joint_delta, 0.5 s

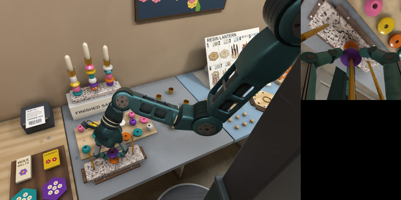R joints -77 12 94 30 -79 132, 120 410 92, 0 -1 -100, 59 -81 1, 38, tips 0 -27 152, 24 14 151, -24 14 151. Torso joints 779. Base. Camera -283 315 730, 73 -7 -68, -7 -100 3

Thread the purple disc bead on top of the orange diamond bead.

R500499501500501500502t500499500i501501500m499500500 B500500500
